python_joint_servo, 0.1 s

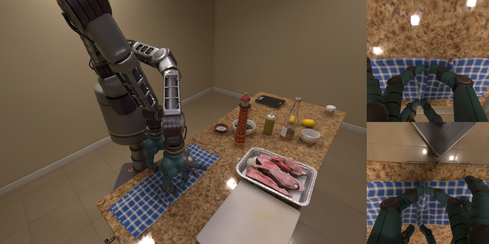R joints 61 36 14 139 -113 23 13, 289 -447 949, -2 2 -100, 67 74 0, 0, tips 0 -28 230, 37 124 232, 0 1 231, -37 125 232. L joints -45 103 44 47 -65 67 135, 391 -601 956, -1 -2 -100, -67 -74 3, 18, tips 0 24 232, 37 -165 205, 0 -22 235, -37 -165 206. Torso joints 325. Camera 466 -1155 1679, -4 84 -53, 100 1 -6
right.servo_j([1.071, 0.635, 0.249, 2.433, -1.972, 0.402, 0.231])
right.gripper.move(0.000)
right.move_thumb(0.000, -0.028, 0.230)
right.move_index(0.037, 0.124, 0.232)
right.move_middle(0.000, 0.001, 0.231)
right.move_ring(-0.037, 0.125, 0.232)
left.servo_j([-0.777, 1.799, 0.767, 0.815, -1.138, 1.168, 2.359])
left.gripper.move(0.018)
left.move_thumb(0.000, 0.024, 0.232)
left.move_index(0.037, -0.165, 0.205)
left.move_middle(0.000, -0.022, 0.235)
left.move_ring(-0.037, -0.165, 0.206)
torso.move(0.325)

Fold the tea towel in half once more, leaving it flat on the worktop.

right.servo_j([1.072, 0.634, 0.250, 2.434, -1.974, 0.402, 0.233])
right.move_thumb(0.000, -0.014, 0.225)
right.move_middle(0.000, -0.017, 0.221)
right.move_ring(-0.037, 0.124, 0.232)
left.servo_j([-0.794, 1.800, 0.753, 0.801, -1.144, 1.186, 2.356])
left.gripper.move(0.017)
left.move_index(0.037, -0.164, 0.206)
